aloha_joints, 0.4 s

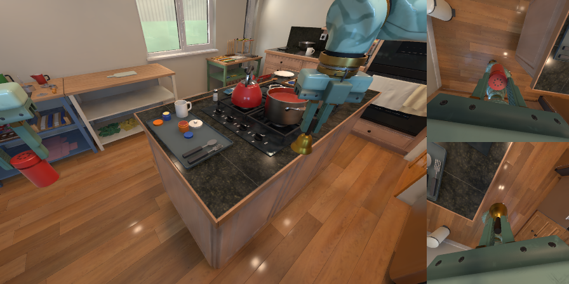R joints 147 55 -123 109 -98 113 -151, 407 -294 298, 0 0 -100, -34 -94 0, 14. L joints 147 55 -123 109 157 -112 108, 407 292 299, -1 -1 -100, 42 -91 0, 37. Torso joints 369. Base. Head -10 39. Camera 140 -15 503, 76 -13 -63, -17 -98 0
[2.570, 0.960, -2.152, 1.905, 2.735, -1.963, 1.878, 0.34, 2.564, 0.962, -2.145, 1.907, -1.710, 1.974, -2.628, 0.13, 0.369, 0.000, 0.000, 0.000, -0.174, 0.681]

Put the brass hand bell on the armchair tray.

[2.569, 0.961, -2.153, 1.903, 2.736, -1.965, 1.876, 0.00, 2.563, 0.960, -2.144, 1.906, -1.709, 1.974, -2.628, 0.00, 0.369, -0.012, -0.076, 0.140, -0.174, 0.681]
